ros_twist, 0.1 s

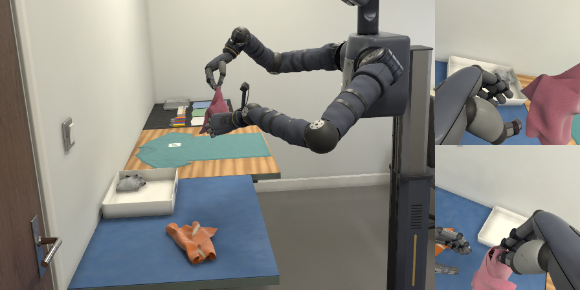R 578 -105 444, -2 38 -93, 100 3 0, 0, tips 15 42 124, 22 52 126, 5 45 124, -12 47 121, -28 49 109. L 572 -16 322, 2 -91 -42, -100 -2 0, 35, tips 15 -22 124, 21 -72 125, 4 -71 125, -12 -70 121, -28 -72 109. Base. Camera 556 1844 748, 2 -97 -26, -100 0 -6

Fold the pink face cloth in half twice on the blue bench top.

right_twist: {linear: {x: 0.000, y: 0.000, z: 0.000}, angular: {x: 0.00, y: 0.00, z: 0.00}}
right_gripper: {position: 0.000}
right_thumb: {thumb_x: 0.000, thumb_y: 0.000, thumb_z: 0.000}
right_index: {index_x: 0.000, index_y: 0.000, index_z: 0.000}
right_middle: {middle_x: 0.000, middle_y: 0.000, middle_z: 0.000}
right_ring: {ring_x: 0.000, ring_y: 0.000, ring_z: 0.000}
right_little: {little_x: 0.000, little_y: 0.000, little_z: 0.000}
left_twist: {linear: {x: 0.000, y: 0.000, z: 0.000}, angular: {x: 0.00, y: 0.00, z: 0.00}}
left_gripper: {position: 0.034}
left_thumb: {thumb_x: 0.000, thumb_y: 0.000, thumb_z: 0.000}
left_index: {index_x: 0.000, index_y: 0.000, index_z: 0.000}
left_middle: {middle_x: 0.000, middle_y: 0.000, middle_z: 0.000}
left_ring: {ring_x: 0.000, ring_y: 0.000, ring_z: 0.000}
left_little: {little_x: 0.000, little_y: 0.000, little_z: 0.000}
cmd_vel: {linear: {x: 0.000, y: 0.000}, angular: {z: 0.00}}
